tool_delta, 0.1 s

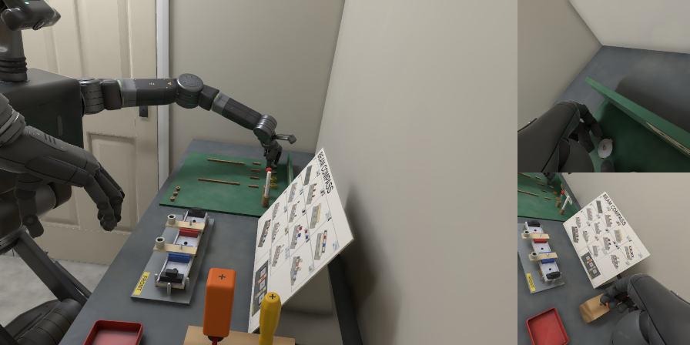R -218 281 388, 0 100 0, 84 0 54, 64, tips 14 7 124, 21 86 126, 4 87 126, -13 87 122, -27 89 109. L 122 581 1287, 0 100 0, -40 0 -91, 19, tips 16 -23 107, 17 -71 108, 7 -43 74, -10 -40 66, -21 -39 60. Base. Camera 593, 5 43 90, 99 -11 0

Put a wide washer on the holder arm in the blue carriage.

R500500500500500500499t500500500i500500500m500500500r500500500l500500500 L500500500500500500493t501495500i501505500m500499500r500500500l500500500 B500500500
